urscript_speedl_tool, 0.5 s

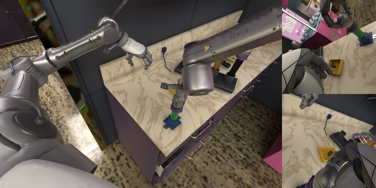R 165 454 388, 1 100 -1, 25 0 97, 45, tips 14 20 134, 26 81 135, 7 82 135, -11 75 131. L -10 414 583, 9 95 30, -97 2 22, 60, tips 12 -13 134, 25 -89 135, 6 -89 135, -11 -89 131. Base. Camera 639, 0 73 68, 100 0 0

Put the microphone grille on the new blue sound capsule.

speedl(in_tool([-0.001, -0.001, 0.004, -0.01, 0.00, -0.35]), a=5) # right
rq_move(179) # right
set_thumb([0.000, 0.000, 0.000]) # right
set_index([0.000, 0.000, 0.000]) # right
set_middle([0.000, 0.000, 0.000]) # right
set_ring([0.000, 0.000, 0.000]) # right
speedl(in_tool([0.000, 0.000, 0.000, 0.00, 0.00, 0.00]), a=5) # left
rq_move(107) # left
set_thumb([0.000, 0.000, 0.000]) # left
set_index([0.000, 0.000, 0.000]) # left
set_middle([0.000, 0.000, 0.000]) # left
set_ring([0.000, 0.000, 0.000]) # left
set_base([0.000, 0.000, 0.000])
